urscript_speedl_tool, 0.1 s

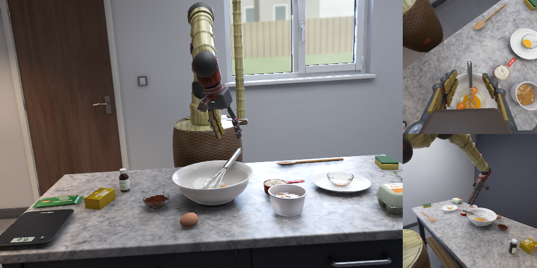R 81 286 1259, 26 90 35, 81 0 -59, 67. Camera 1401, -1 22 98, 100 6 0

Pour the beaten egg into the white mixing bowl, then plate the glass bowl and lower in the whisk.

speedl(in_tool([0.042, -0.001, -0.082, 0.00, 0.00, 0.00]), a=5)
rq_move(120)
